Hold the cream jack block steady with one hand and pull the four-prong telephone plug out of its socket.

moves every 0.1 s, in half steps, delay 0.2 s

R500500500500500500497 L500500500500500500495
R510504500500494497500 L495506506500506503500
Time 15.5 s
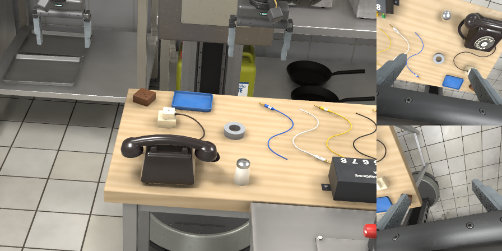C535 R430693603500600500400500505110e413613664 L548676566500600500400500505110e569621627

R523512500499482492489e478522495 L486518517501518506485
R547528502497464485500e464536491 L469536534501534508500e585482487
R573546502495446475492 L449554554499552514489e608480487
R596558503491436470500 L430568570495562519500e605494482
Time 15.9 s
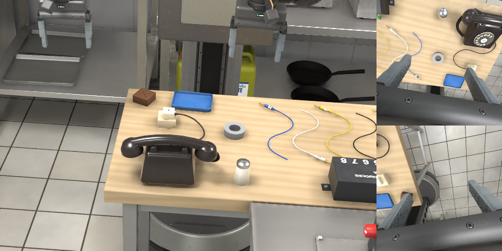C535 R433695603504600500400504497099e412615664 L546679568498600500401498513095e572621626

R606566503487430469492 L420580579492568522489e587516472
R608568503482432468500 L420584579492568522500
R607572502480432468492 L420590577491568521489
R604574502475434467500 L422594573488568521500
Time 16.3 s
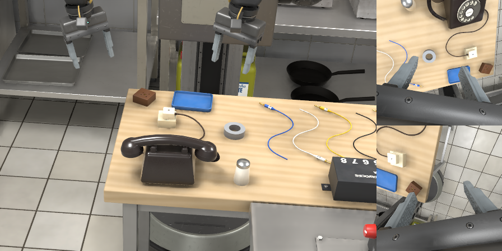C535 R452706604523597499413520455083e405624660 L532693581487599499416489552073e591620622

R601576502471434466495 L423596569485566521492
R598578503468436466500 L429600566485566521500e489556463
R590576501464438468500 L432600558484566520500e481556466
R574570498461442468500 L445592543481564520500e481556469
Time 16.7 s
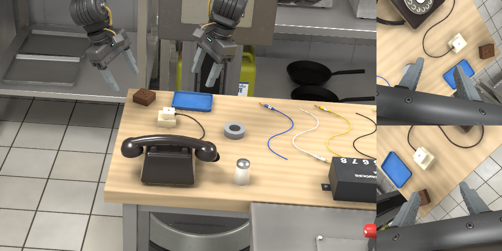C535 R472721604544590499448525418070e401635652 L517711595473596500449486585053e595629615

R557560500460446470500 L456580529479560519500
R541544500466456475500 L471562517482548516500
R526528500474470481500e496530489 L484542510486534511500
R513516500485484490500e501510493 L495522503492518507500
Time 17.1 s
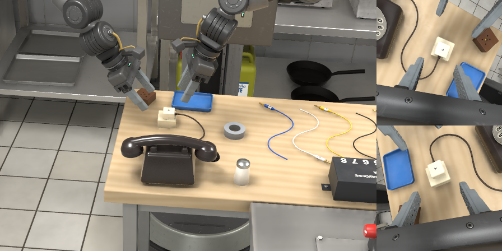C535 R485733604560580499483511402070e399648643 L507726602462593501486494599053e592640609

Re503500497 L499508502497508503500
L500502500
hold
hold
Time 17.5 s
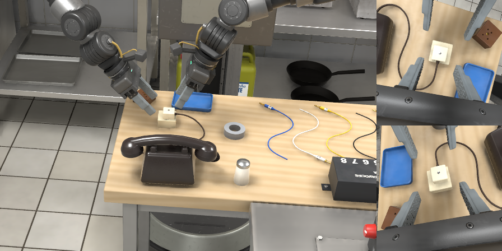C535 R488737605567575499498500400070e399652641 L504732603458591501502500600053e592644607

R516522500 L489520501
R531542500 L479540501
R540554499 L473552501
R537548496 L476548498
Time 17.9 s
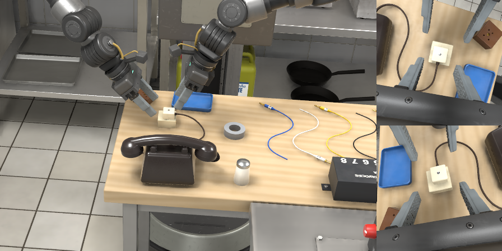C535 R490740605567575498497500400070e400653640 L503734604458591501502500600053e591645606

R530534498e526514467 L482536500
R518520500498500499500e523502478 L489522501
R507508501
hold
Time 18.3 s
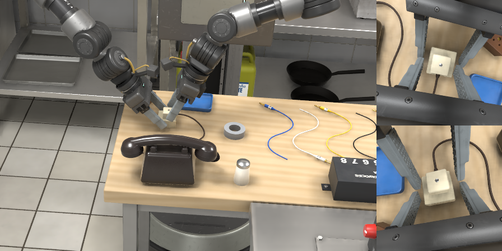C535 R496748604567574499498500400070e406658632 L499743603458591502502499600053e585652604

hold
R500500500500500500460 L500500500500500500460
R500500500500500500460 L500500500500500500460
R502500501500500500460 L502500501500500500460
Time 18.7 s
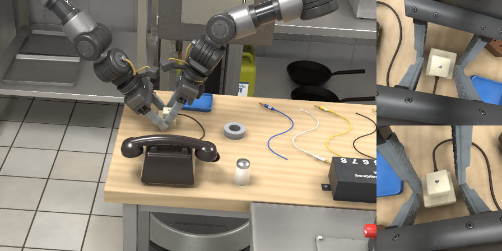C535 R497749604567574498498500400070e407657631 L498744603458591501502500600053e584653604

hold
R500500500500500500460 L500500500500500500462
R500500500500500500490
R500500500500500500490 L500498500
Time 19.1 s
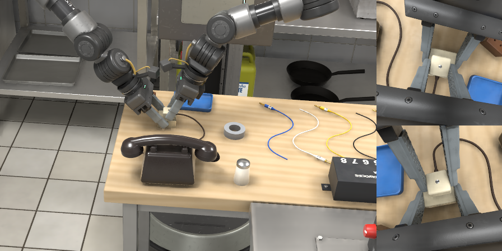C535 R497749604567574498498500400050e407658631 L498744603458591501502500600031e584653604

R500504500500500500490
R500508500e507498495 L500494500
R500510500e511496493 L500488500
R500512500 L500480500e502480507
L500472500
L499466502
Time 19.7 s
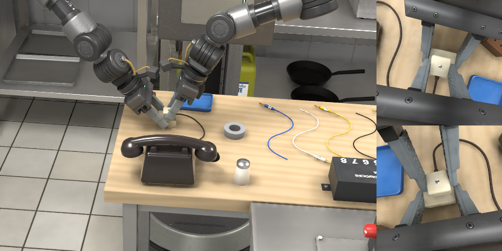C535 R497749604568574498498500400050e408657631 L498744603458591501502500600031e584653604

L499466502
L503474500
L501484498
hold
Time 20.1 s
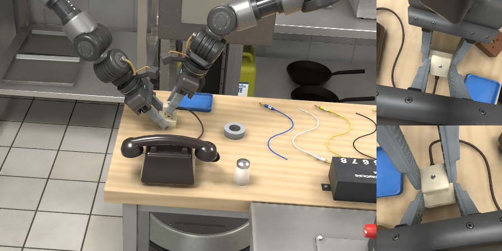C535 R497749604567574498498500400050e408656630 L498738604458591501502500600031e585649605

hold
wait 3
L500502497
hold
hold
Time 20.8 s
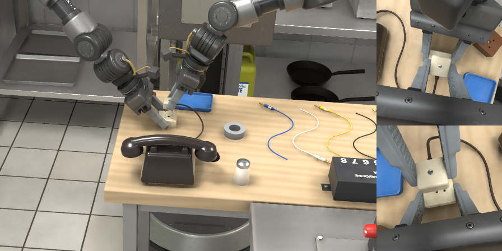C535 R497749604567574498498500400050e408656630 L498736604458591501502500600031e585647606

L500500497
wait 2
R499506502 L513500497
R499500502 L528502497
L548508498
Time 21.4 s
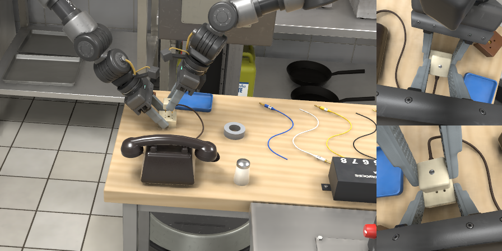C535 R497749604567574498498500400050e408656630 L499736603458591501502500600031e585648606

L559514497
L558526498e546508494
L544534500
L526538500
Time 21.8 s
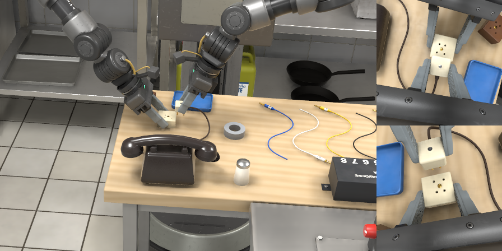C535 R497749604567574498498500400050e408656630 L508738603458591501502500600031e593648605

L511536499
L503528500
L502518501
hold
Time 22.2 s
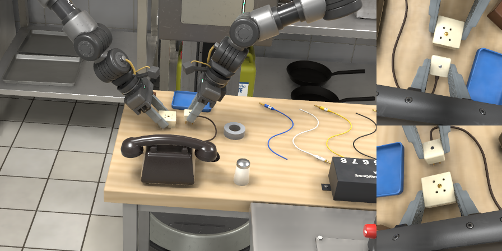C535 R497749604567574498498500400050e408656630 L513744603458591501502499600031e598652603

hold
hold
R500500500500500500520 L500502500500500500523
hold
hold
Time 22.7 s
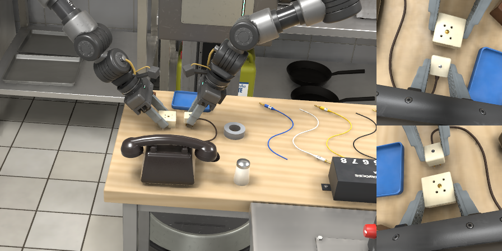C535 R497749604567574498498500400050e408656630 L513746603458591501502500600031e598654603

hold
hold
hold
hold
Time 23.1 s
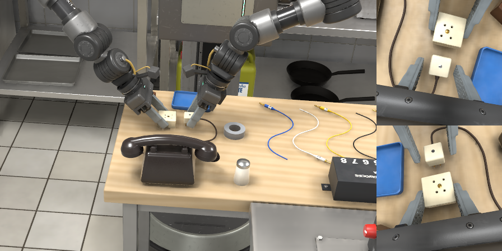C535 R497749604567574498498500400050e408656630 L513747603458591501502500600054e598654603

hold
R500498500 L500498500
R492488501 L506486499
R482474500 L513470500
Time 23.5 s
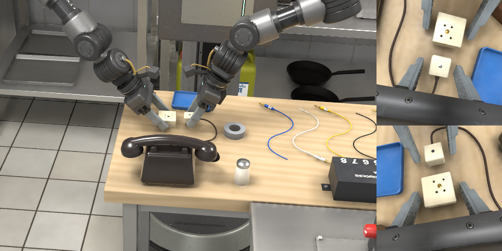C535 R497749604567574498498500400070e408656630 L513747603458591501502500600054e597654603

R465450502 L523440500
R455428505 L530416501e539440524
R451408504 L531394500e545424534
R456404503 L528394500e541426538
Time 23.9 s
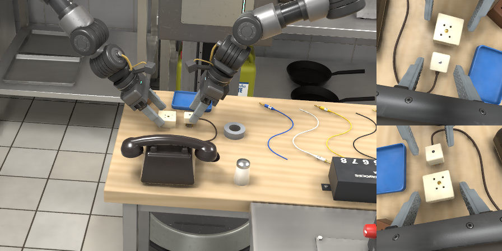C535 R494746604567574498498500400070e405653634 L514743603458591501502500600054e601650604

R468420502 L520412501500500500500
R482442500 L513440500
R493470499 L505470497
L501488496
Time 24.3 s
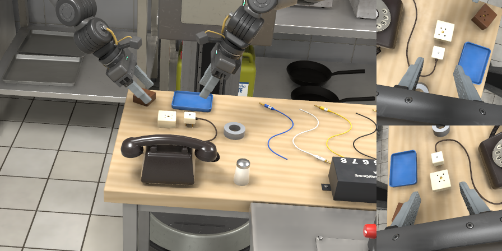C535 R485727605567574498498499400070e399643647 L521721603457591501502500600054e609636611

hold
hold
hold
hold
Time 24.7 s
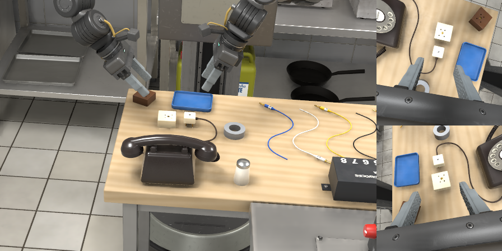C535 R484723605567574498498500400070e398641650 L521717602458591501502500600054e610634613

R500500500
L502500501
hold
hold
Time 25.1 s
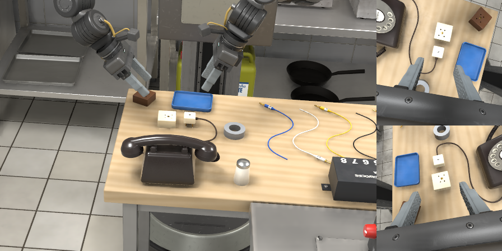C535 R484723605567574498498500400070e398641649 L521717602458591501502500600054e610634613

hold
hold
hold
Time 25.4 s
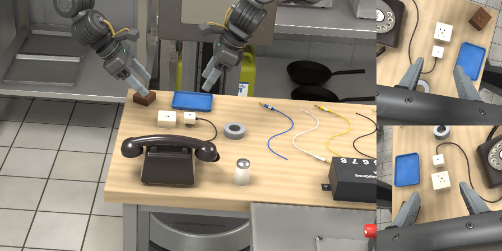C535 R484723605567574498498500400070e398641649 L521717603458591501502500600054e610634613

hold
hold
hold
hold
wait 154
done
